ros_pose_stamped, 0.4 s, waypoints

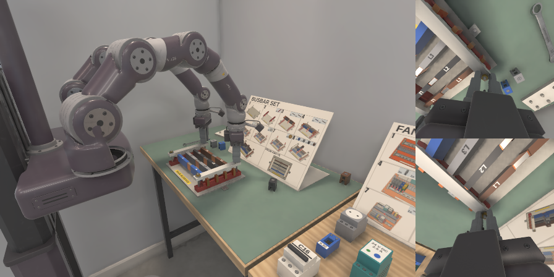R 534 -101 946, 0 1 -100, 57 82 1, 12. L 536 143 946, 0 0 -100, 78 63 1, 21. Base. Camera 33 -725 1361, 48 79 -38, 84 -53 -6
right_pose: {position: {x: 0.5336, y: -0.1013, z: 0.9458}, orientation: {x: -0.301, y: -0.954, z: -0.005, w: 0.000}}
right_gripper: {position: 0.0120}
left_pose: {position: {x: 0.5357, y: 0.1428, z: 0.9458}, orientation: {x: 0.432, y: 0.902, z: 0.003, w: 0.001}}
left_gripper: {position: 0.0209}
base: {forward: 0.0000, left: 0.0000, turn_left: 0.000}

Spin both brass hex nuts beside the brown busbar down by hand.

right_pose: {position: {x: 0.5334, y: -0.1015, z: 0.9458}, orientation: {x: -0.303, y: -0.953, z: -0.005, w: 0.000}}
right_gripper: {position: 0.0069}
left_pose: {position: {x: 0.5357, y: 0.1426, z: 0.9458}, orientation: {x: 0.435, y: 0.901, z: 0.003, w: 0.001}}
left_gripper: {position: 0.0083}
base: {forward: 0.0002, left: 0.0001, turn_left: 0.000}
